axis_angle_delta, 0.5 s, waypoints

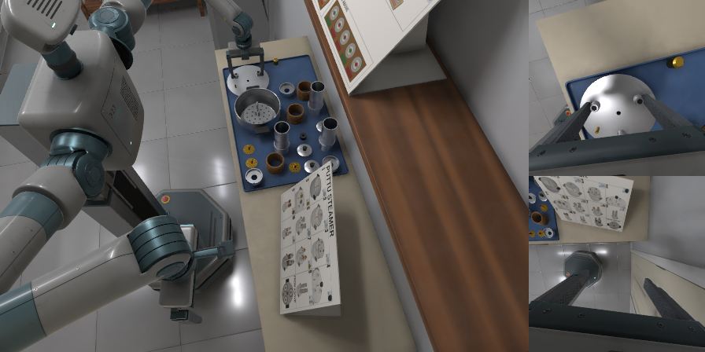R 370 -474 474, 0 0 -100, 0 -100 0, 128. L 425 523 31, 0 0 -100, 100 8 0, 122. Base. Camera 531 -618 1209, -3 47 -88, 100 -1 -4

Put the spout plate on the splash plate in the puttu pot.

right position: 0.0 0.0 0.0
left position: 0.0 0.9 2.2; gripper: 10.9
base: 0.0 0.0 0.0
